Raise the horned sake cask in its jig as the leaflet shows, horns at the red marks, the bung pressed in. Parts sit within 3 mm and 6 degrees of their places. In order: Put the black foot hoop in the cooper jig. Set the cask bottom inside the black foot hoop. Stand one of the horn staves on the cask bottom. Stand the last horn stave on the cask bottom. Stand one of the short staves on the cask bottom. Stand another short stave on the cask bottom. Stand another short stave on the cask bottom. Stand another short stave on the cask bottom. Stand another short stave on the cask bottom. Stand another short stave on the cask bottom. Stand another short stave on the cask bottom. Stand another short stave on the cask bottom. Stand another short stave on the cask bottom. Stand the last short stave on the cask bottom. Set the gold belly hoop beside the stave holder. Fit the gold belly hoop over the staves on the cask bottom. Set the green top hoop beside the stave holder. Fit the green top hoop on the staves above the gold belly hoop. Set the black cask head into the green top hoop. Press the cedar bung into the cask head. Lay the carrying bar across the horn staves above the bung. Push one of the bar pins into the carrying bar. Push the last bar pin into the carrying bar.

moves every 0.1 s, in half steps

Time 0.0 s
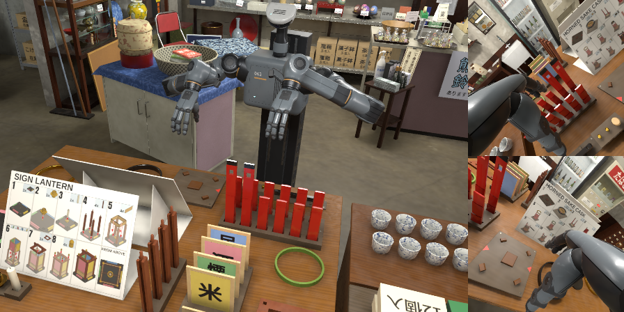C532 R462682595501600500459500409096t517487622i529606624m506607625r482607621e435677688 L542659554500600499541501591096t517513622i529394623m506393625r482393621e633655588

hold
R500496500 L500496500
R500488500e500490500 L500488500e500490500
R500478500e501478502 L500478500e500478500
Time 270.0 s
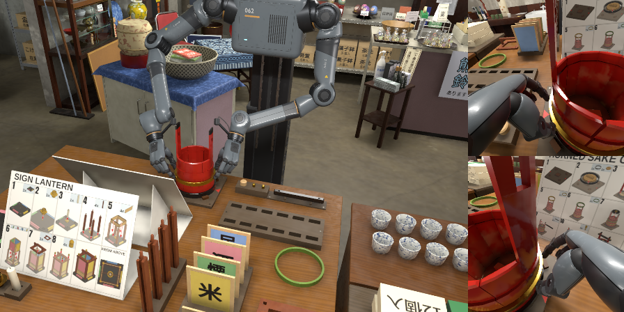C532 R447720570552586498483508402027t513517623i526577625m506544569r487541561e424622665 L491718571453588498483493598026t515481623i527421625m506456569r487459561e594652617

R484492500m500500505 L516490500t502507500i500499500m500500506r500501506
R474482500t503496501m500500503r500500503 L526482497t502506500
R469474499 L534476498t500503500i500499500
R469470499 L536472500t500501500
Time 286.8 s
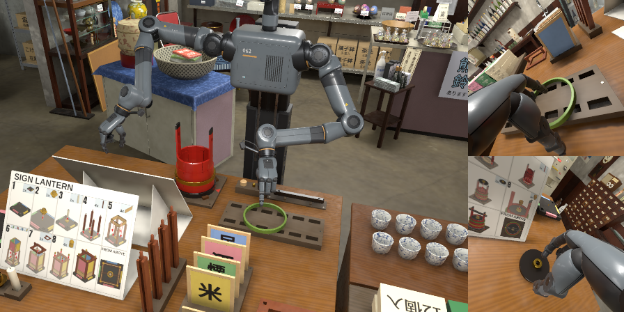C532 R387704587500600500421500439028t517515624i526577625m506544575r487541566e414611681 L534719536498599488492512599064t517509623i528400625m506456575r487460566e620673593

R569480448t500504500i500496500 L550480435524526527500t500488501i499512500e578438492
R588474433t500499500i500501500 L564476416529534536500t500489500i499511500
R590474434 L565478415527536540500t499491500i499511500
R584476439499498498500t500499500 L562484418522536541500t499490500i499512500
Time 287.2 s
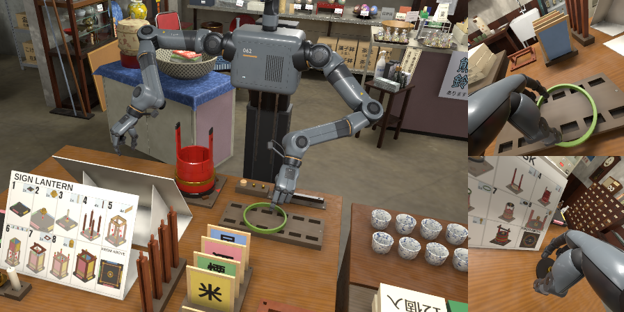C532 R404700574500600500421500438026t517517624i526575625m506544575r487541566e412621676 L545716521475596510515494599043t517495624i527414625m506456575r487460566e636659591

R586476437 L557498427514532537500t500489500i499510500
R596476432498500497500e504564433 L552516436509526531500i499505500
R605476427498498497500e508558423 L535528457506516521500t500498499i499505499m500500499
R608476427498498497500 L517526479t500505500i500501500
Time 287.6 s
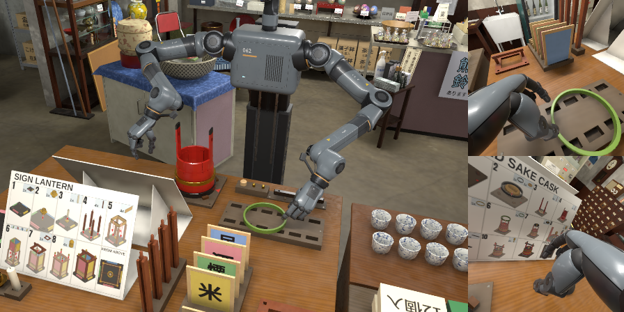C532 R425694560502600498422501438027t517516624i526576625m506544575r487541566e413634662 L554718508458587525536491593028t517485624i526424625m506456575r487460566e638649587

R611476430496498495500 L503520498500500503500t499500500
R612478435495496494500 Lt500492499i499508499
R613482439495496494500 Lt500499500i500499500
R615484442497496492500e543532412 Lt500498500i500498500
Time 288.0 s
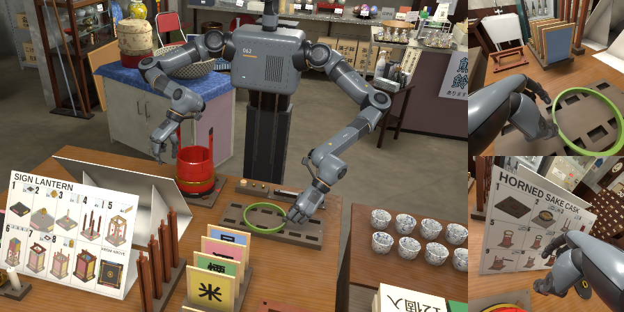C532 R449690545506600496423502436027t517516624i526576625m506544575r487541566e420645643 L554720508457587524536491593024t517483623i526429624m506456574r487460566e638651587

R619492447495496491500e547524417
R622500452494496492500e552524423
R624512466494494492500e554530437
R622524480491494489500e554534452
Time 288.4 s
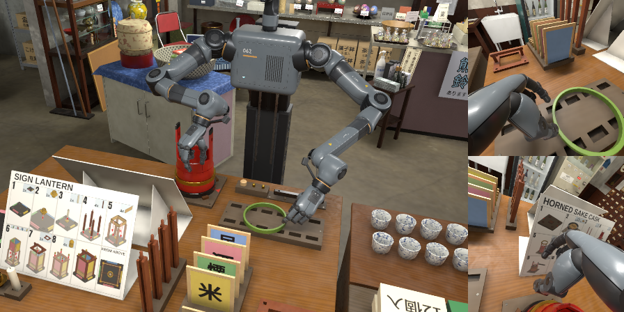C532 R476690535512599493426504433027t517516624i526576625m506544575r487541566e431651626 L554720508457587525536491593027t517484624i526424625m506456574r487460566e638651587

R616544495484494482500e543544484
R609564506477490475500e531554514
R597580507476488470500e525558529
R590586501478488469500e528556529
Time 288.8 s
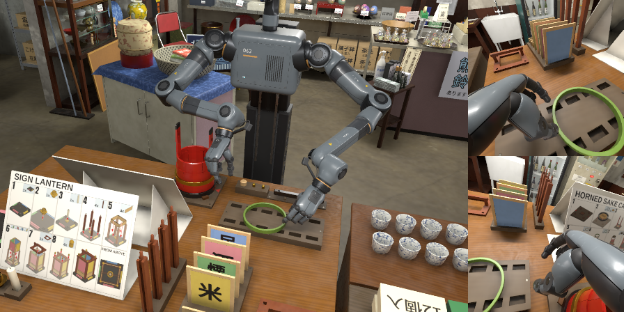C532 R500702534529594481431506428027t517516624i526576625m506544575r487541566e439661626 L555720508457587525536491593027t517484624i526424625m506456574r487460566e638651587

R578584492483490472500e535550521 L500500500
R562576484490494480500e537538509
R537560489494496489500e528526503
R512540496e512514506
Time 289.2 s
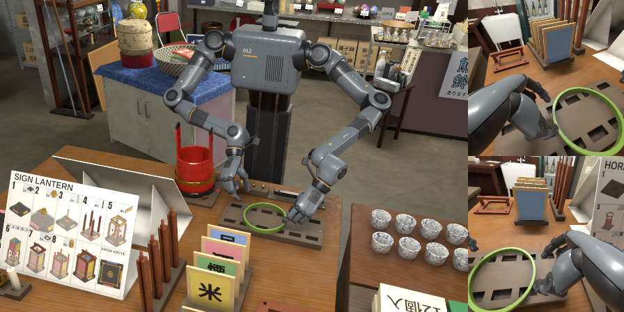C532 R515718531543587475436510423027t517516624i526576625m506544575r487541566e447670628 L555720508457587525536491593027t517484624i526424625m506456574r487460566e638651587

R498522501
hold
hold
hold
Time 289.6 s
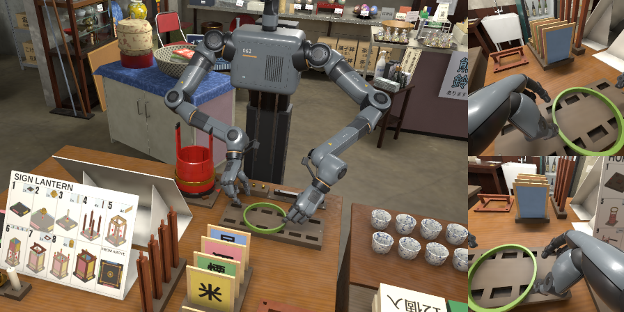C532 R515721532543587475437510423027t517516624i526576625m506544575r487541566e447670628 L554720508457587524536491593027t517484624i526424625m506456574r487460566e638651587

R502506499 L502506499
R502514499 L500514500
R504526499 L500524500
R507534499 L503532500
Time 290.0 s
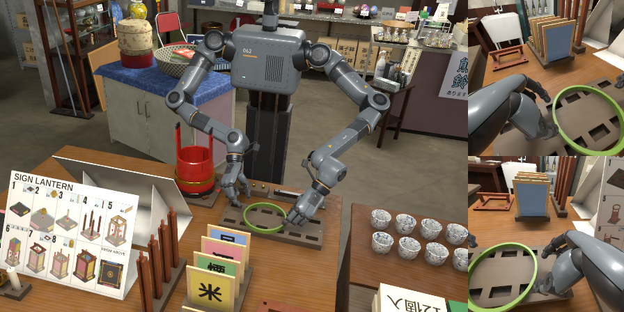C532 R515724531543587475437510423027t517516624i526576625m506544575r487541566e448671628 L555723508457587525536491593027t517484624i526424625m506456574r487460566e637652587

R507536499 L503532500
R503532500 L502528499
R501522502 L498518501
R501512502 L500510500
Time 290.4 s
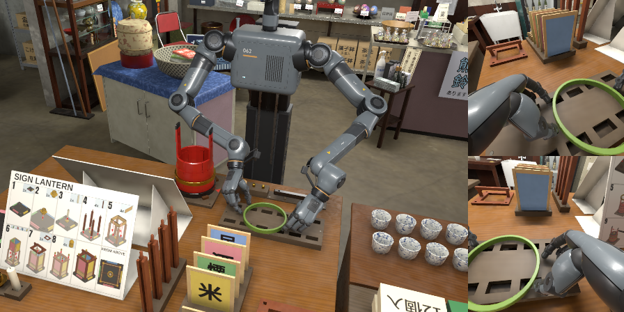C532 R516730531543587475437510423027t517516624i526576625m506544575r487541566e451674629 L555729508457587525536491593027t517484624i526424625m506456574r487460566e635655587

R500506500 L500504500
hold
hold
hold
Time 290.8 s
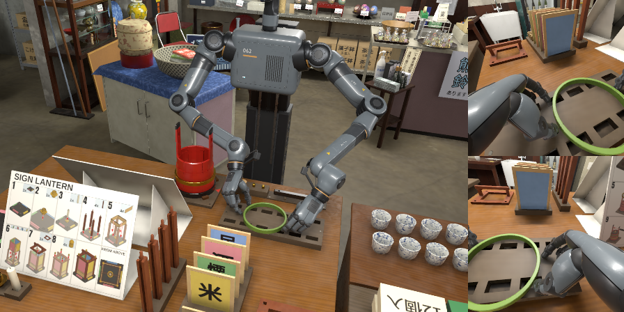C532 R516731531543587475437510423027t517516624i526576625m506544575r487541566e451674629 L555730508457587525536491593027t517484624i526424625m506456574r487460566e635655587

R502498499 L497500502
R508498497 L494500505
R511498494 L489500506
R512500493 L488500507
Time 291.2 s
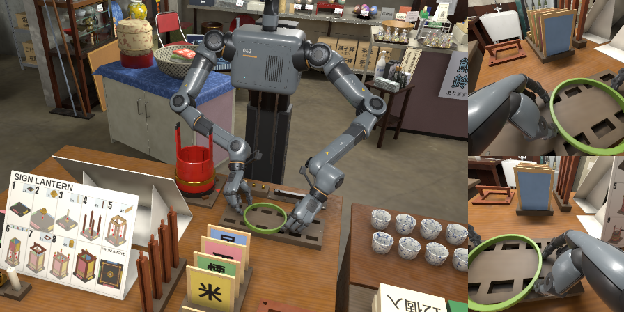C532 R518731530543587475436509423027t516516624i526576625m506544575r487541566e453674628 L554730508457587524535491593027t516483624i526424625m506456574r487460566e635655587

R512500493 L486500508
R515498493499500498500 L483500511t501500500
Rt502501500 Lt502500500
Ri500499501 Li500503500
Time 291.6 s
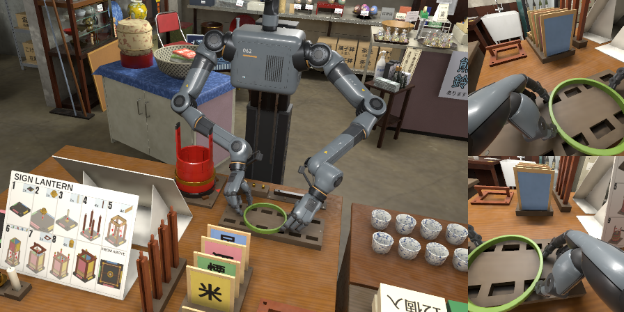C532 R518731530542587475436509424029t514515623i526578625m506544575r487541566e454674628 L553730509458588524535491593029t514484623i527421625m506456574r487460566e635656587

Rt504505500i500497500 Lt503496500i500505500
Rt504508499i500493499m500500498r500500498 Lt503492499i500508499m500500498r500500498
Rm500500497r500500497 Lm500500497
Lm500500497r500500497
Rt504507500m500500497r500500497 Lm500500497
R513496497 L486500508r500499498
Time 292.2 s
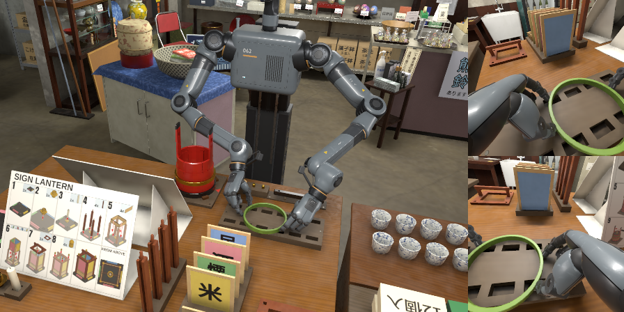C532 R518731530542587475435509424028t513517623i526578625m506544571r487541563e454674628 L553730509458587524534491593026t514481623i527420625m506456571r487460563e635656588

R513488497e506490495 L486492508t503495500e496492498
R513476497m500500498r500500499e506478495 L486480508m500500499r500499499e496480498
R513464497e508468497 L486468508r500500499e496468498
R513456497r500501499e506462498 L487460510e496462498
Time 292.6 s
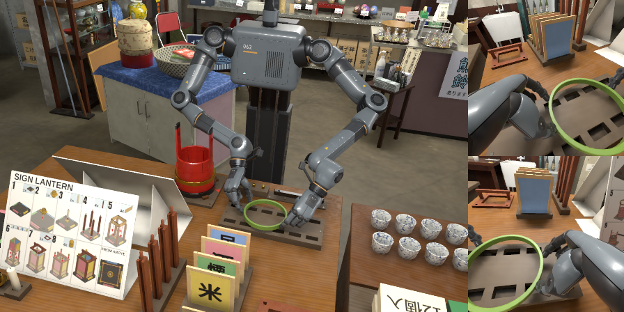C532 R518726530542587475435509424027t513517623i526578625m506544569r487541561e454670628 L553724509458587524534491594026t514481623i527420625m506456569r487459562e635651587

R513446497m500500499e505456496 L486450508m500500499r500500499e499458498
R513442497e502456496 L486446508e500456500
R513448497m500500499r500500499e503458495 L486452508e499458498
R513454497e505458496 L486458508m500500499r500500499e498460497
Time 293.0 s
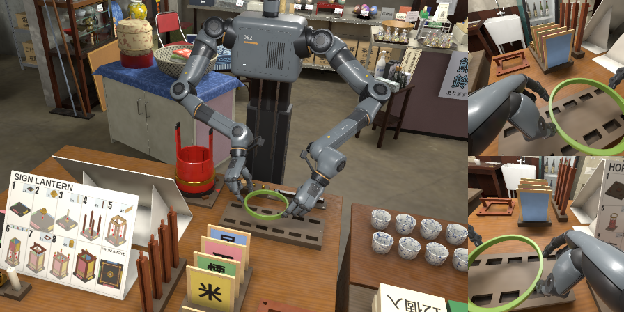C532 R518715530542587475435509424027t513517623i526578625m506544568r487542560e453661628 L553713509458588523534492594026t514481623i527421625m506456569r487459561e635642588

R513456497e505458496 L486460508e496460498
R513456497e505458496 L486458508e496460498
R513458497m500500499e505460496 L486460508m500500499e496462498
R513460497e506462498 L485462510e496464498
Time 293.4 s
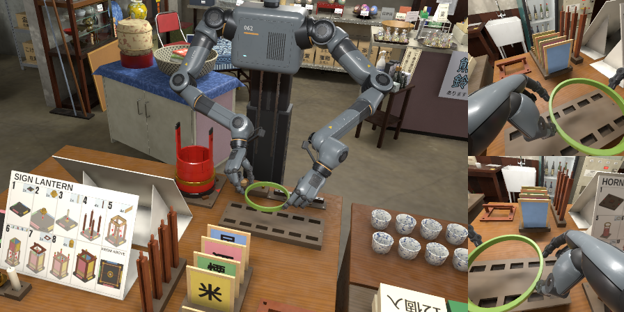C532 R518706529542587475435509424027t513517623i526578625m506544567r487541560e453651628 L553704509458588523534492594026t514481623i527421625m506456568r487459560e635632588

R513458497e505460496 L486462508r500499499e496464498
R513454497e505460496 L486460508e496462498
R513458497e506460498 L486462508e496462498
R513456497e505460496 L485458510e496460498
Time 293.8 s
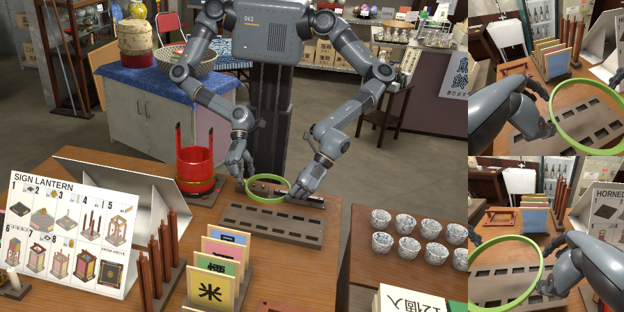C532 R518697529542587475435509424027t513517623i526578625m506544567r487541560e453643628 L553696508458587524534491594026t514481623i527421625m506456567r487458560e635624588

R513456497e505460496 L485458510e496462498
R513456497e505460496 L486460508e496462498
R514458499e505460496 L487462510m500500499e496462498
R513458497e505460496 L486462508e496462498
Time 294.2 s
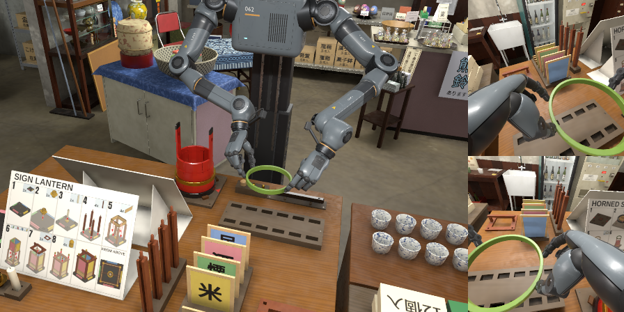C532 R518688530542587475435509424027t513517623i526578625m506544567r487541560e453634628 L553687509458588523534491594026t514481623i527421625m506456567r487458560e635615588

R513456497e505460496 L485460510e496462498
R513460497e506460498 L485464510e494464499
R513470497e509462498 L486474508e492468499
R513482497e508478497 L486486508e493482498
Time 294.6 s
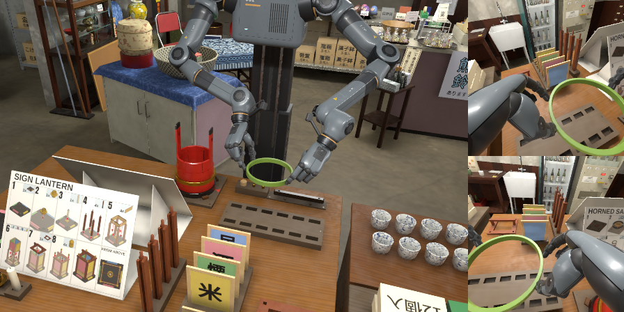C532 R518681529542587475435509424027t513517623i526578625m506544567r487541560e454625628 L553680509458587523534492594026t514481623i527421625m506456566r487458559e635607588

Rr500500499
hold
R513496497 L486500508
hold
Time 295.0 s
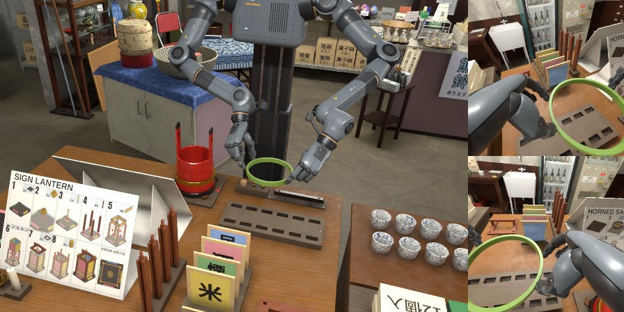C532 R518682529542587475435509424027t513517623i526578625m506544567r487541559e454624628 L553680508458587524534491594026t514481623i527421625m506456566r487458559e635606587

hold
R512486499 L485490510
R512476499 L483480511
R505460503 L478466515
